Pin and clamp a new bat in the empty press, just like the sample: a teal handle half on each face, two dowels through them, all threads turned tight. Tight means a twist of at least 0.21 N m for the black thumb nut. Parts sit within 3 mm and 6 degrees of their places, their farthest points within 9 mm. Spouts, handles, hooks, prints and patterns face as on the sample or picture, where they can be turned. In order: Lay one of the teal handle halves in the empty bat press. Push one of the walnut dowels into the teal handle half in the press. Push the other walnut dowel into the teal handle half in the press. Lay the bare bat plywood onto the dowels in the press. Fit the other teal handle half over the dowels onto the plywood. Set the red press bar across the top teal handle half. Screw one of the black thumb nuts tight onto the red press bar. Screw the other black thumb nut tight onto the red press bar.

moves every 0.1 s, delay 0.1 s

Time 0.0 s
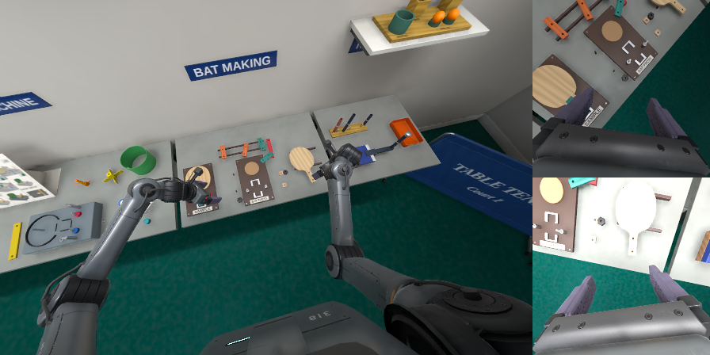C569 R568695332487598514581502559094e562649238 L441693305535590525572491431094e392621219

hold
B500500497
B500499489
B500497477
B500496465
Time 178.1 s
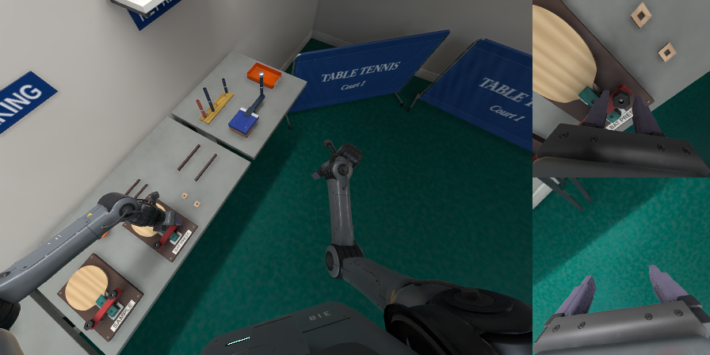C569 R565696331487598514581502559094e558650237 L398701271500600500600500509042e370593215

L507476495
L511471491500500500500
L516469489
L520469487
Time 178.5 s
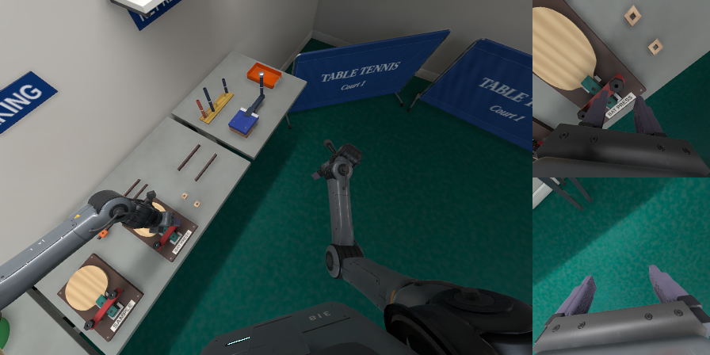C569 R565696331487598514581502559094e558650237 L401690268500600500600500509053e368589212

L519474487
L515479490e497490499
L510486493
L506492497
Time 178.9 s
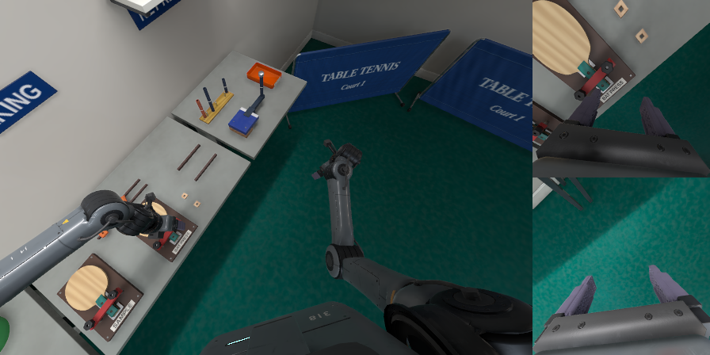C569 R565696331487598514581502559094e559650237 L409679264500600500600500509070e366585210

L503497498
hold
hold
hold
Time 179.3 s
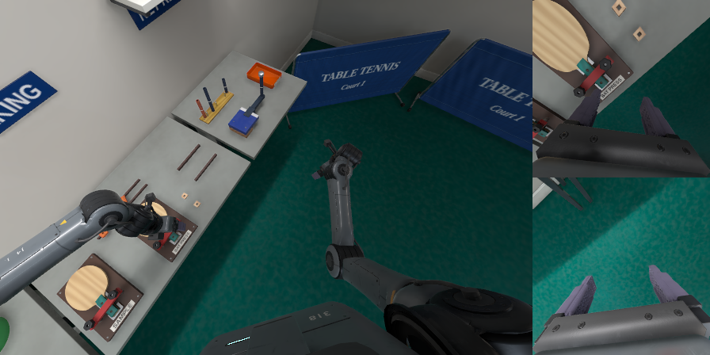C569 R565696331487598514581502559094e559650237 L410678263500600500600500509070e366584210

hold
hold
hold
hold
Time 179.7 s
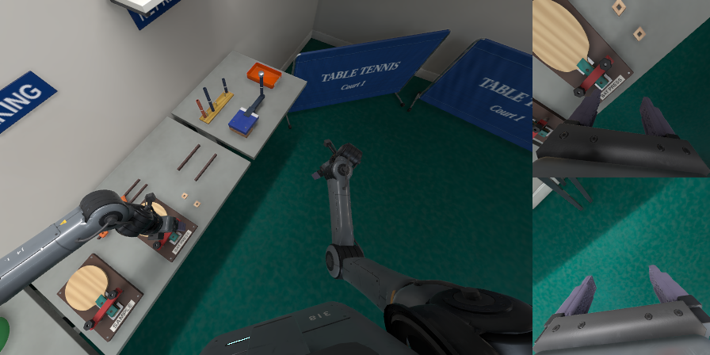C569 R565696331487598514581502559094e559650237 L410678263500600500600500509070e366584210

hold
hold
hold
hold
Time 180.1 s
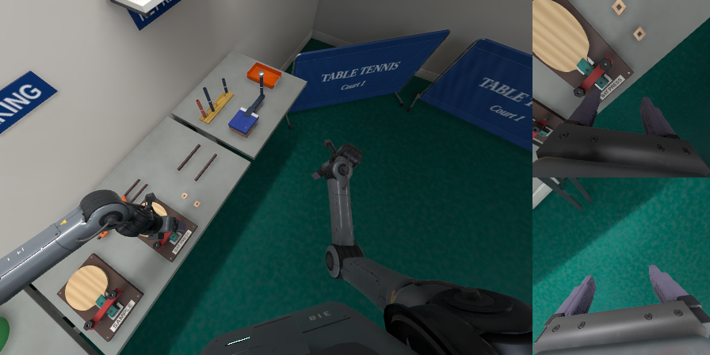C569 R565696331487598514581502559094e559650237 L410678263500600500600500509070e366584210

hold
hold
hold
hold
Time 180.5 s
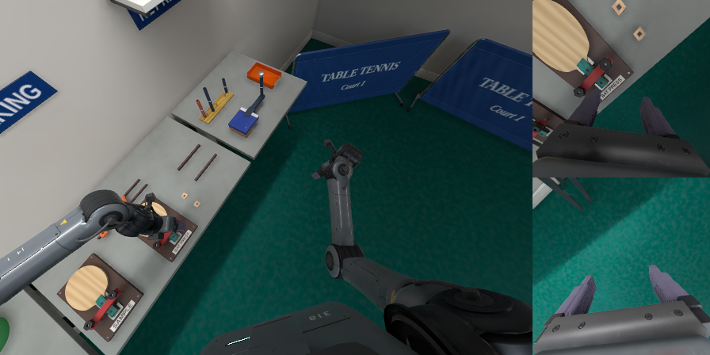C569 R565696331487598514581502559094e559650237 L410678263500600500600500509070e366584210

done
